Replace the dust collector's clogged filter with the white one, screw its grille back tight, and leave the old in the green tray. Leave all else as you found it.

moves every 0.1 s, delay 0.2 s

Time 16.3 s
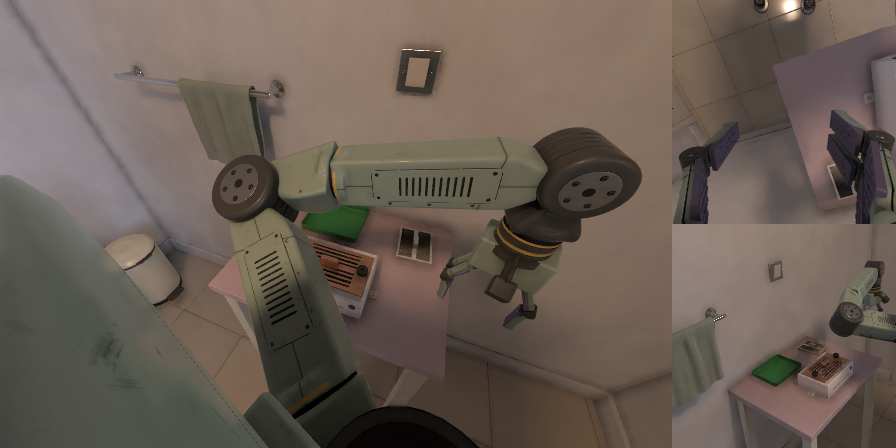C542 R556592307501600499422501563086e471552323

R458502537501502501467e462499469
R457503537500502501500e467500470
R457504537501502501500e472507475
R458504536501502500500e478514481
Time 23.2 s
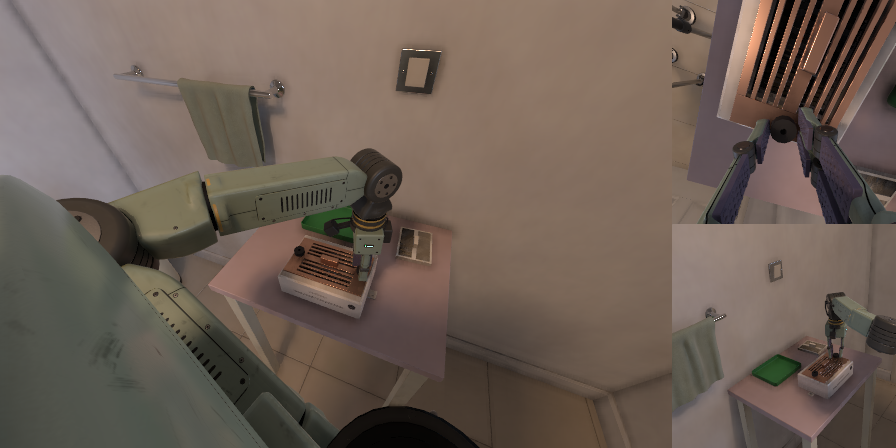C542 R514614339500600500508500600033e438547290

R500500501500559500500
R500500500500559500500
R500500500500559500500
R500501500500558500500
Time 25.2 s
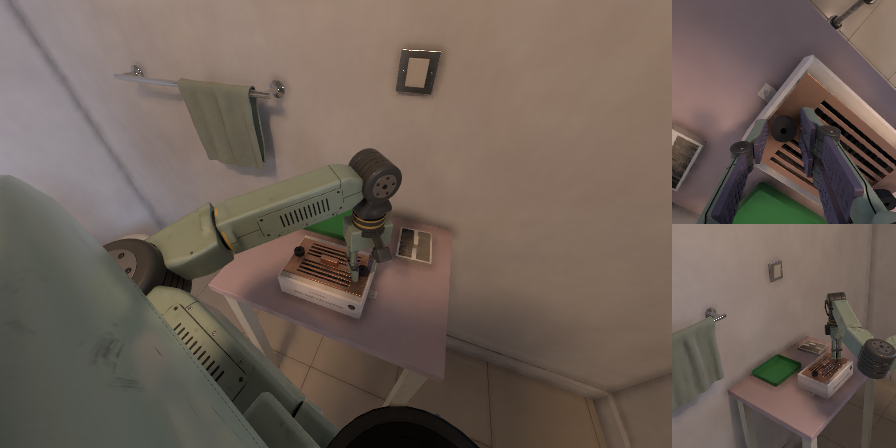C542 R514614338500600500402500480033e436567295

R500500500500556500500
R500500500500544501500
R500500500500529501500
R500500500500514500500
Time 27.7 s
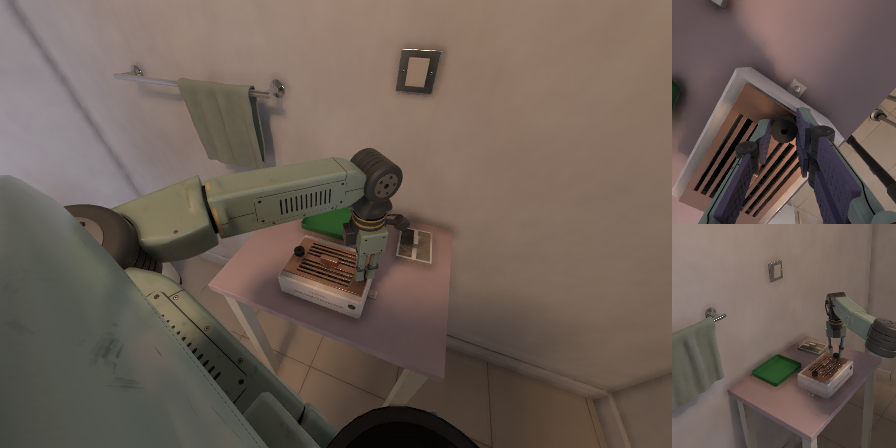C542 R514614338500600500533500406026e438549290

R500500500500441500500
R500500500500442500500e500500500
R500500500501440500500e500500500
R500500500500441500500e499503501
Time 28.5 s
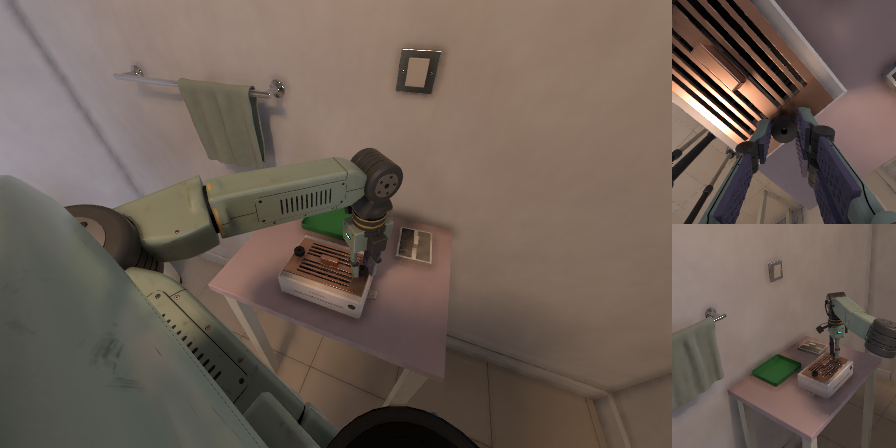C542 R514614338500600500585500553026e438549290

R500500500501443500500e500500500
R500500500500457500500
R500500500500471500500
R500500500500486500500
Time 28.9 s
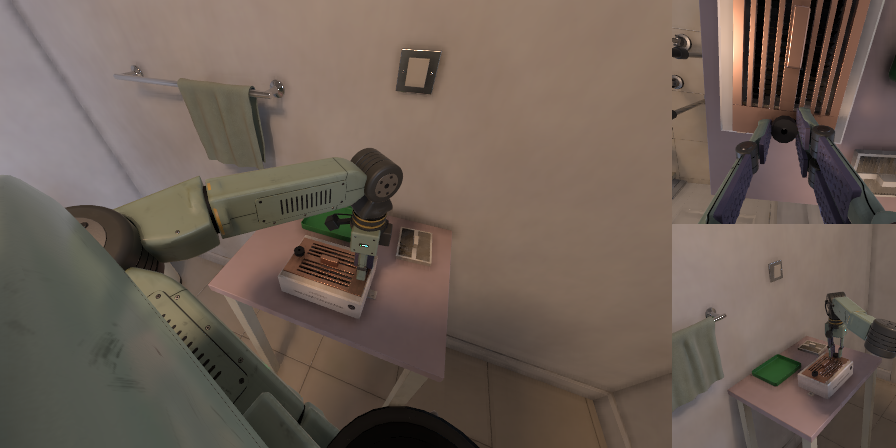C542 R514614338500600500513500599026e438550290

R500500500500495500500
hold
hold
R500500500500509500507
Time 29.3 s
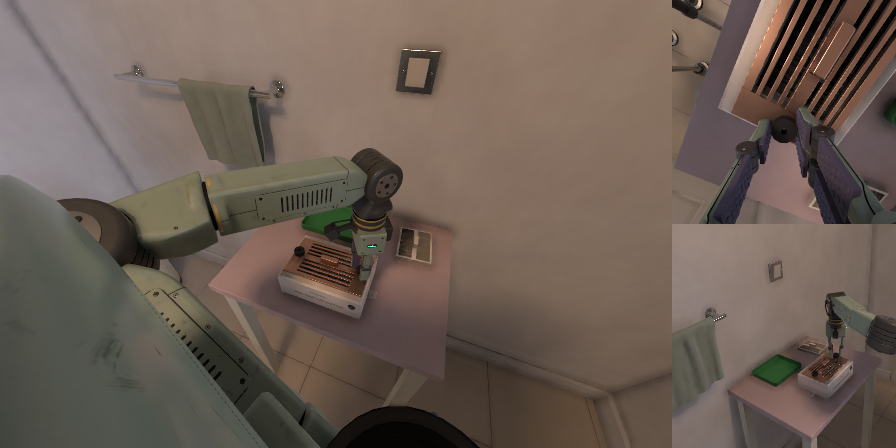C542 R514614338500600500486500599026e438547290

R500500500500521500500
R500500500500537500500
R500500500500551500500e496521506
R500500501500558500500
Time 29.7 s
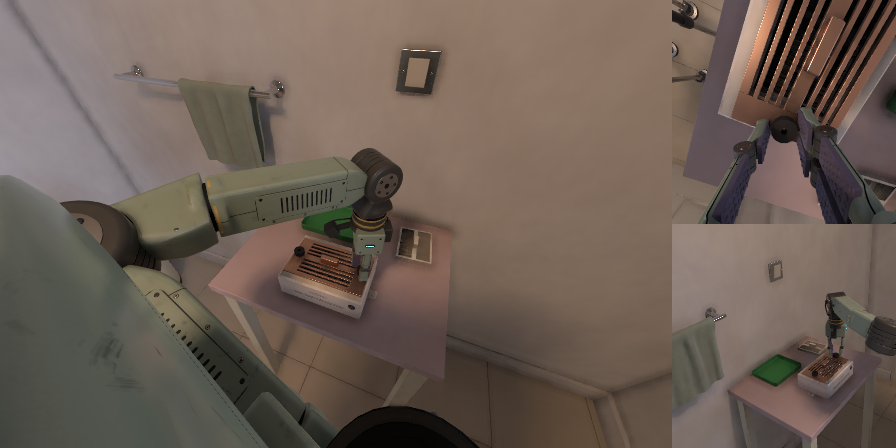C542 R514614338500600500501500600032e438548290

R500500500500559500500
R500500500500559500500
R500501500500559501500
R500501500500560501500
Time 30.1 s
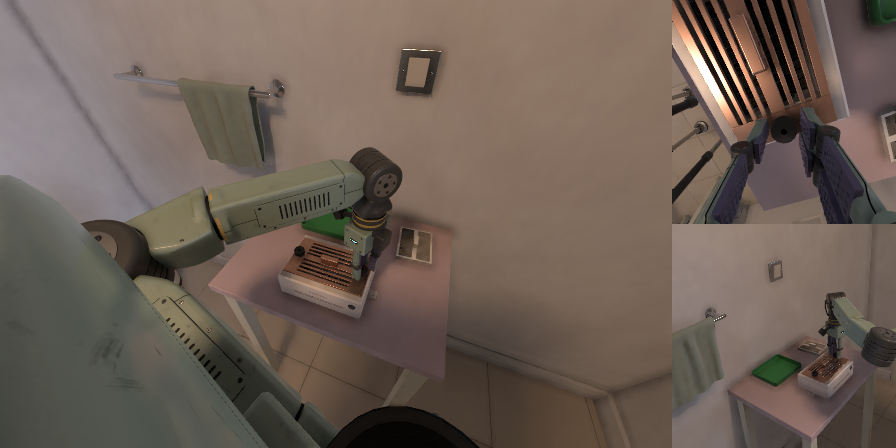C542 R514613338500600500574500567033e436557292

R500500500500560500500e499520505
R500500500500558500500e498513502
R500500500500558500500e501498500
R500500500500560500500
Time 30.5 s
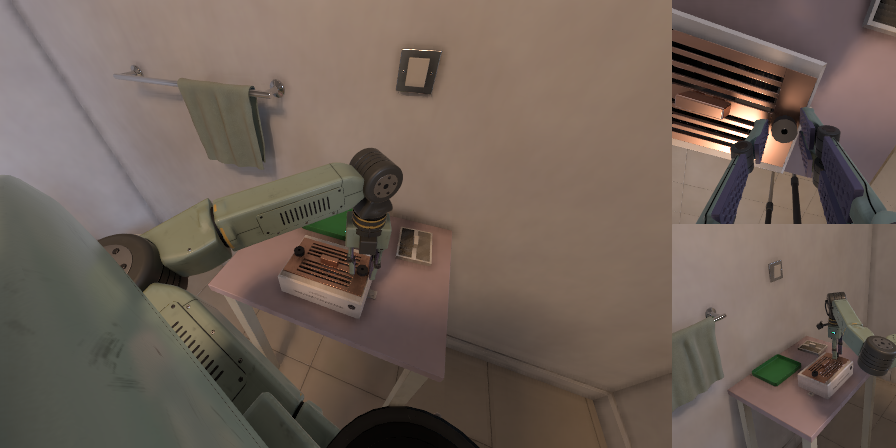C542 R514614338500600500597500474033e436566295

R500500500500560500500e500501500
R500500500500560500500e500497499
R500500500500559500500
R500500500500560500500e500497499
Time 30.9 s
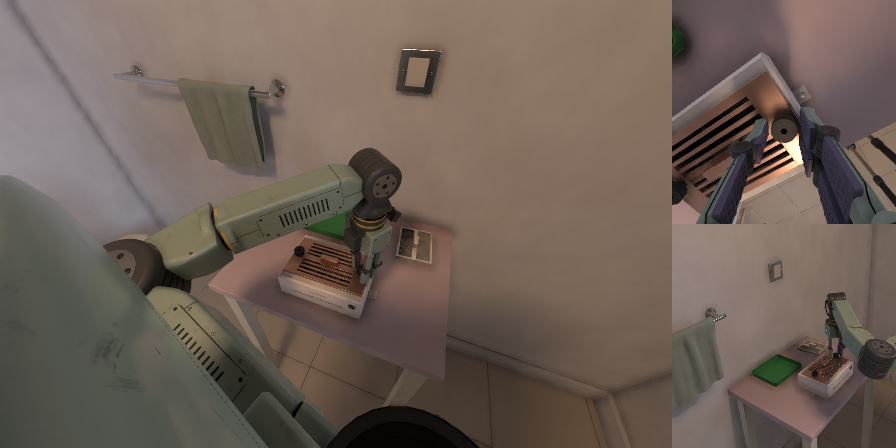C542 R514614338500600500549500413033e436566295

R500500501500559500500
R500499500500558500500e501504502
R500500500500558500500e500496499
R500500500500558500500
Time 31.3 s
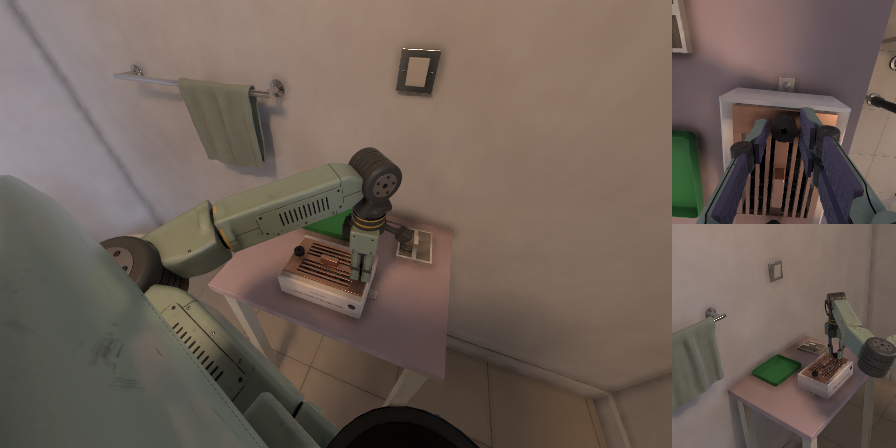C542 R514613339500600500463500407033e436566295

R500500500500560500500e500503501
R500501500500559500500e501494499
R500500500500559501500
R500500500500558501500
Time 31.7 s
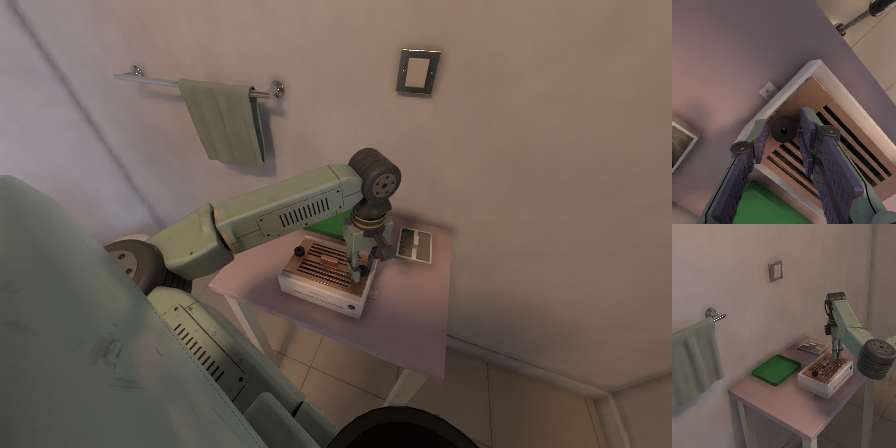C542 R514614338501600500402501482033e436565295

R500500500500556500500
R500500500500544500500
R500500500500530500500
R500500500500514500500
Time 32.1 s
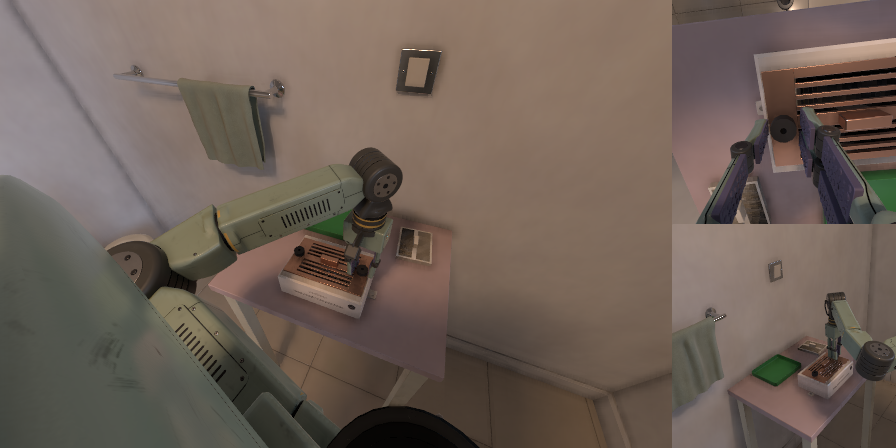C542 R514614338500600500416500554033e436570296

R500500500500504500500
hold
hold
R500500500500491500490
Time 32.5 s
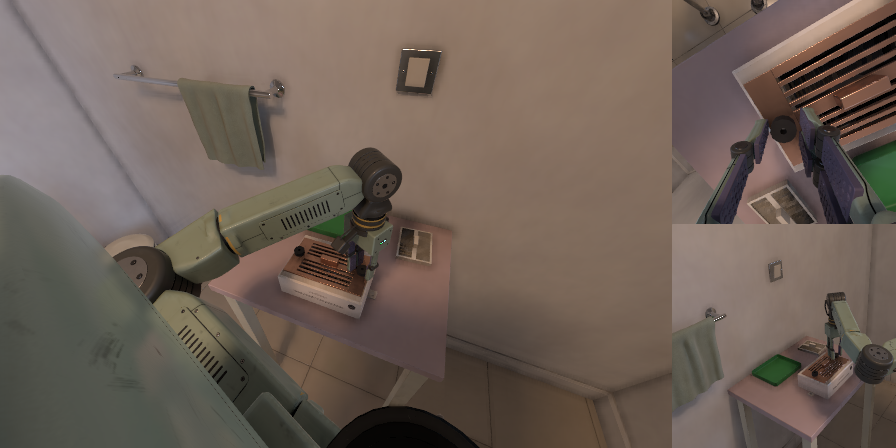C542 R514614338500600500434500575033e436572297

R500500500500480500500
R500500500500463500500
R500500500500449500500
R499500500500442500500e499481494
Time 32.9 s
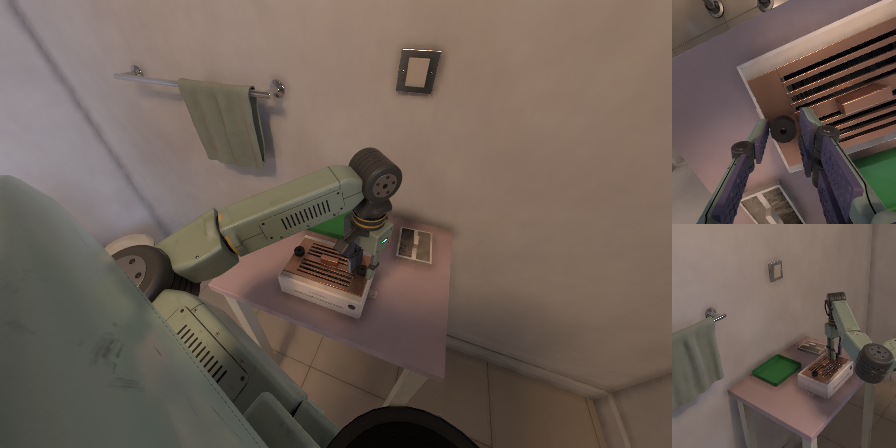C542 R514614338500600500424500565029e436571297

R499500500500441500500
R499499500500440500500
R499499500500441500500
R499499500500440500500
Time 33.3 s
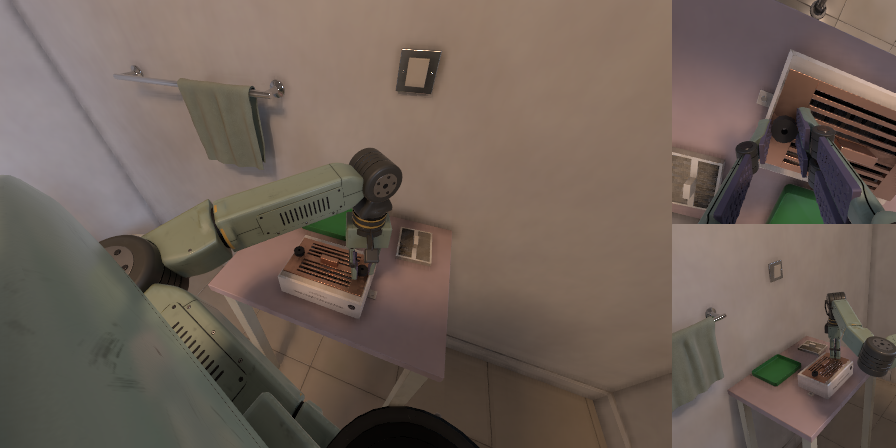C542 R514614338500600500401500488025e436564294

R499499500500440500500
R499499500500440500500
R500499500500441500500
R500499500500441500500e502487496
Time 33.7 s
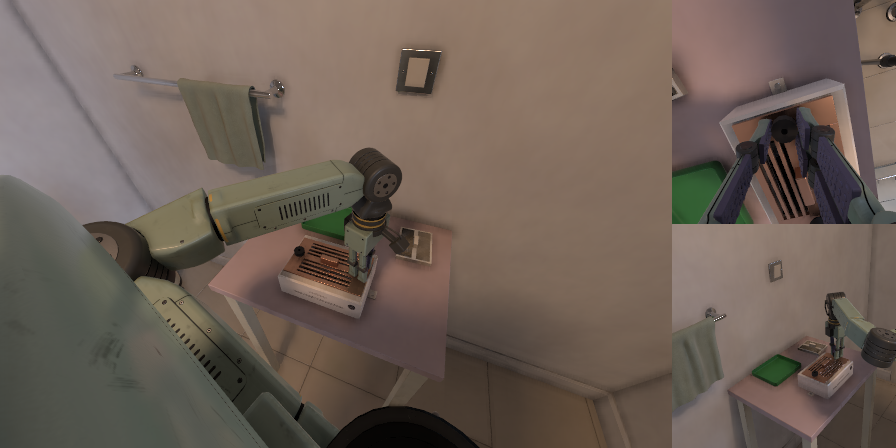C542 R514614338501600500447500415025e436556292

R500499500500441500500e501492497
R500499500500441500500e501495498
R500499500500440500500e500500500
R500498500500440500500e500501501
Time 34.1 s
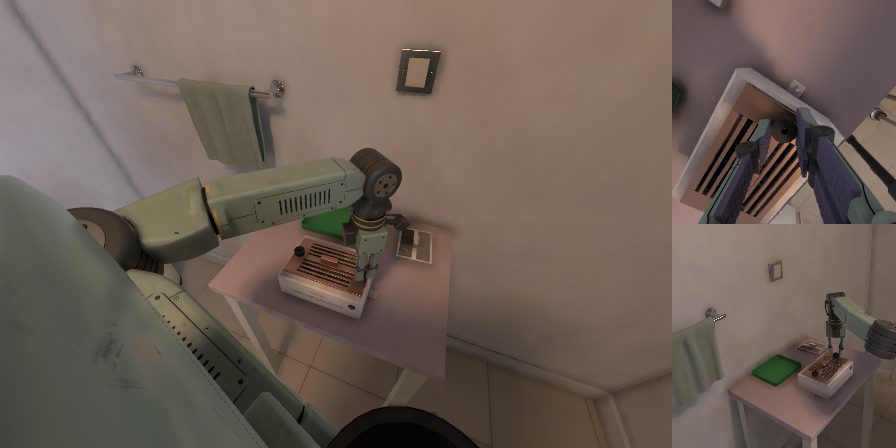C542 R514614338501600500532500405025e437550290

R500498500500440500500e500500500
R500498500500440500500e500499500
R500498500500441500500e500500500
R500498500501440500500e500500500
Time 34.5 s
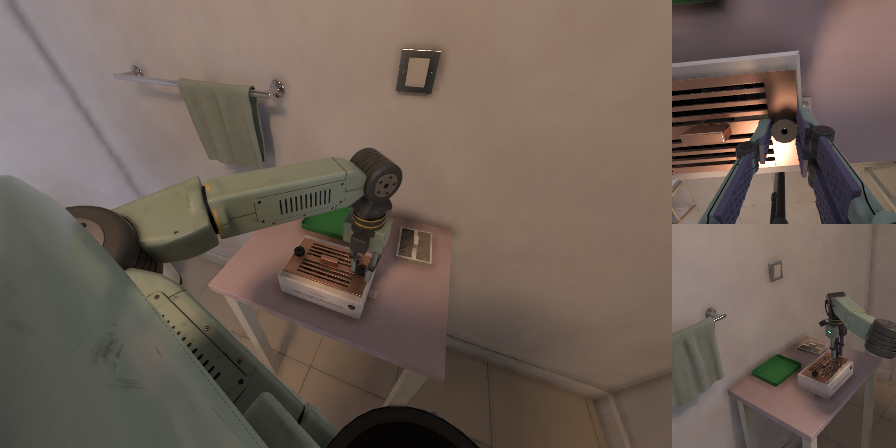C542 R514613338500600500594500466025e437550290

R500498500501441500500e501501501
R500498500500441500500e502494499
R500498500500440500500e501498500
R500498500500440500500
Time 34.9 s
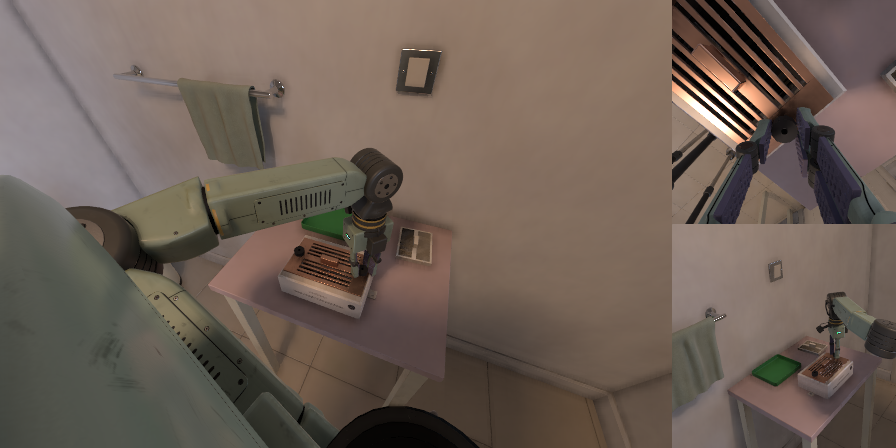C542 R514613338500600501586500552025e437550290

R500498501500443500500e504485496
R500498500500456500500
R500498501501471500500e501496499
R500498500500486500500
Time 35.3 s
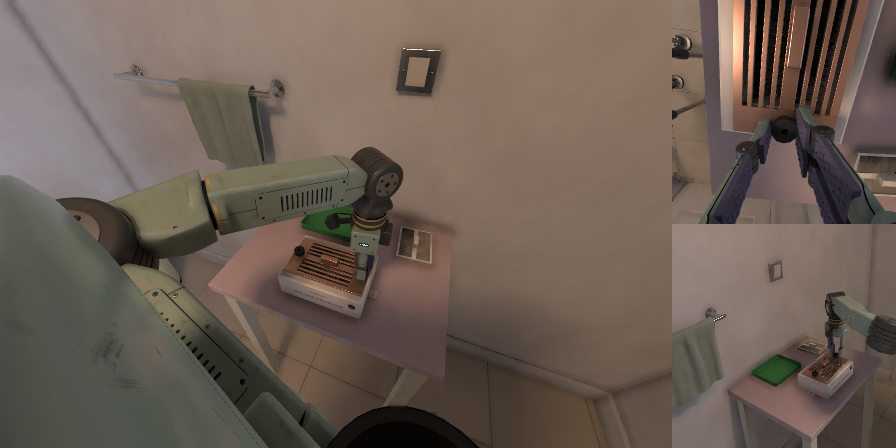C542 R514613338500600500514500599025e439546289

R500498501500496500500
hold
hold
R500500500500500500500
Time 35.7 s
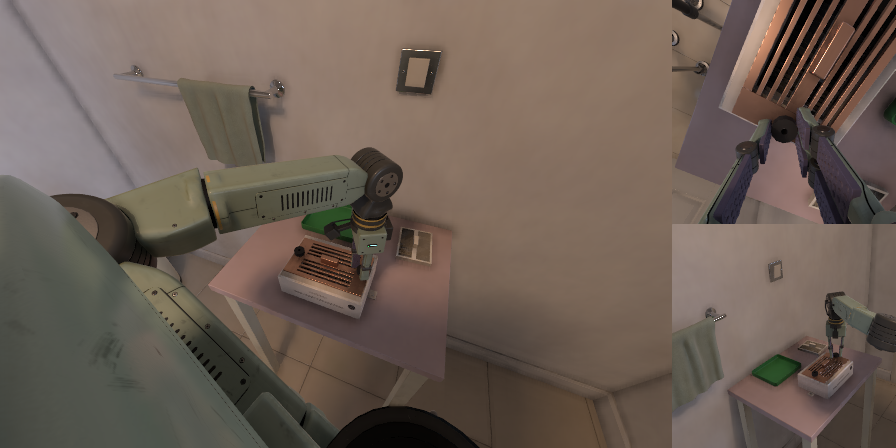C542 R514613338500600500487500599025e439545289

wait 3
R500499500500509500507
R500498500500520500500
R499499500500537500500
R499500500500551500500
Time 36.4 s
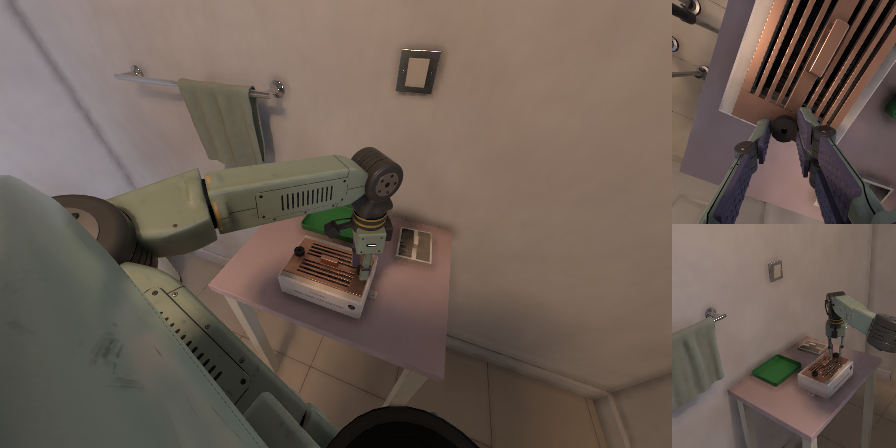C542 R514613338500600500501500600033e438547290

R500500499500558500500
R501500500500559500500
R501501500500558500500e497523507
R500501500500558500500
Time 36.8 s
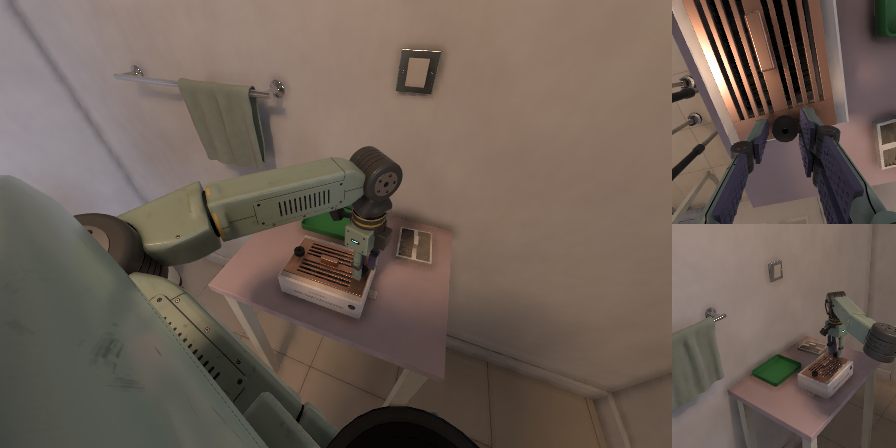C542 R514613338500600500567500575033e437553291

R499500500500560501500
R500500500500559501500
R500501500500559500500
R500501500500559500500e499504500
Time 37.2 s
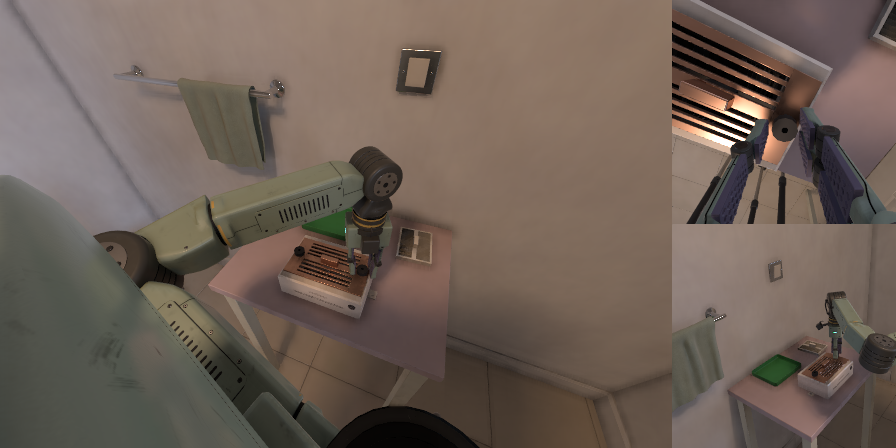C542 R514613338500600500600500495033e436562294

R500500500500559500500
R500499500500559500500e501501501
R500500500500560500500e501495499
R500500500500560500500
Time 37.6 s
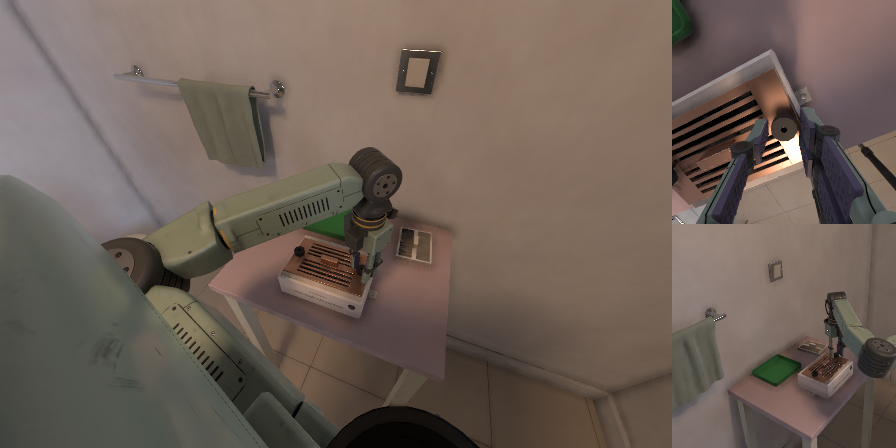C542 R514613338500600500551500414033e436566295

R500500500500559500500e500504501
R500501501500560500500e500497499
R500501500500558500500
R500500499500558500500e500497499
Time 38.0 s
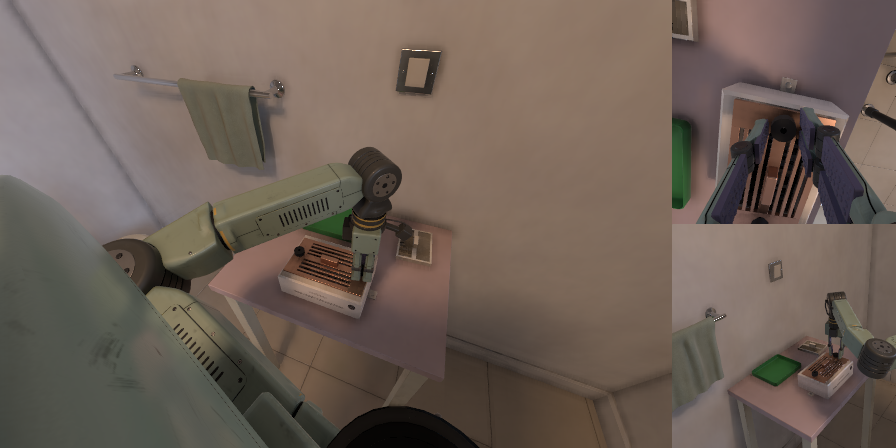C542 R514613338500600500463500407033e436565295

R500500500500560500500e500496499
R500500500500558501500
R500500500500559500500e501498500
R500500500500559500500
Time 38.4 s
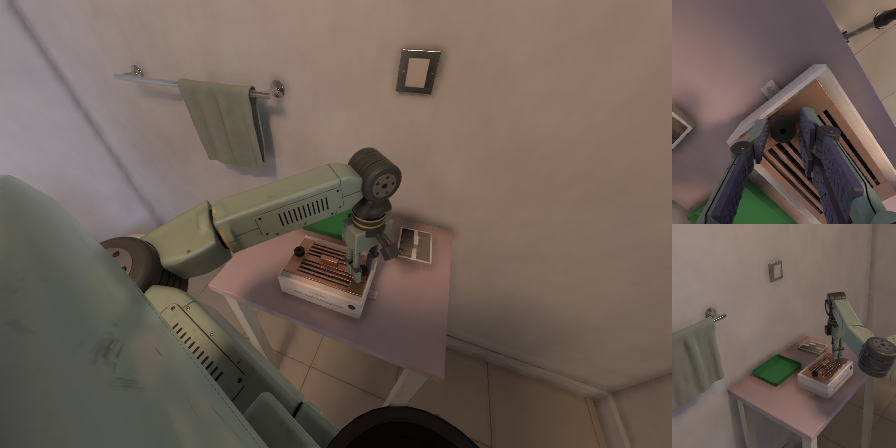C542 R514613338500600500409500459033e436565295

R500500500500559500500
R501501500500556500500e502512505
R500500500500545501500
R499500500500529501500
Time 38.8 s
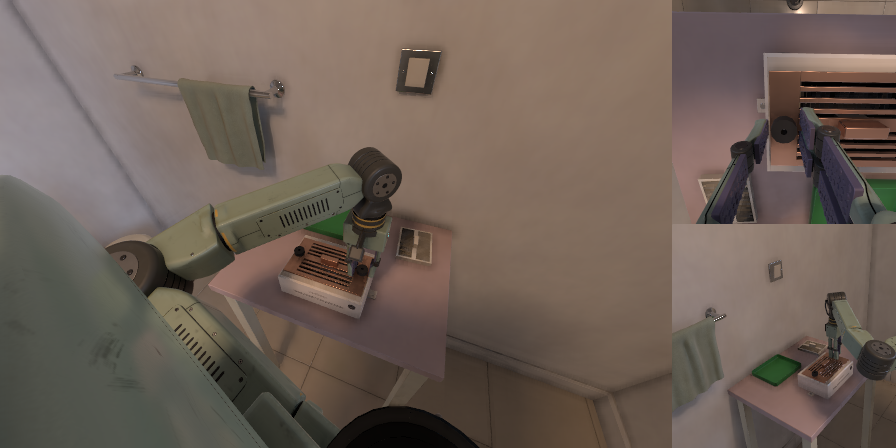C542 R514614338500600500415500553033e436569296

R500500500500514500500
R500500500
hold
R500500500500500500500
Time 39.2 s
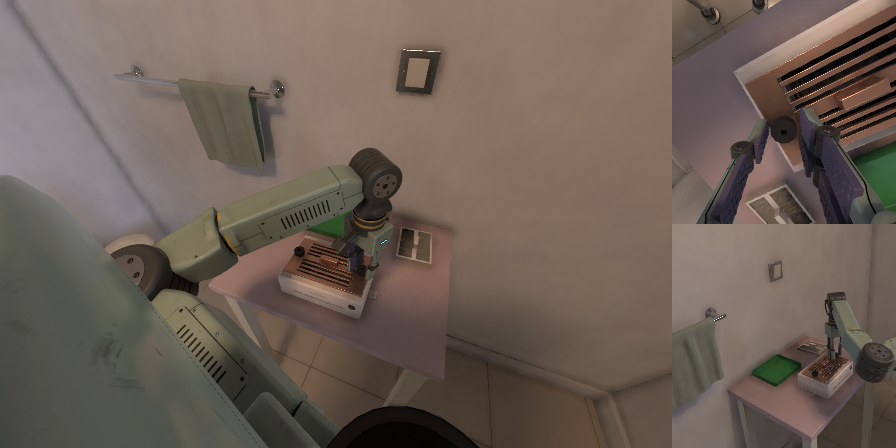C542 R514614338500600500433500574033e436571296

hold
R500500500500499500490
R500500500500491500500
R500500500500480500500
R500500500500464500500
R500500500500449500500
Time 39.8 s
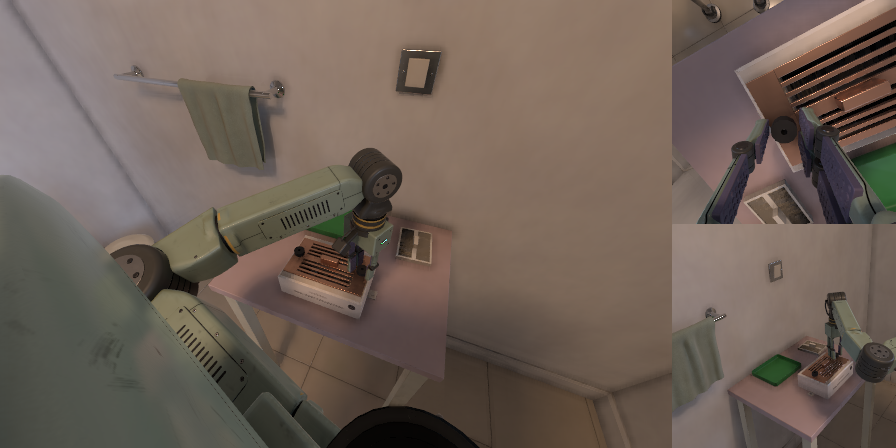C542 R514614338500600500429500571029e436570296

R500500500500442500500
R499500500500441500500
R499499500500440500500
R499499500500441500500
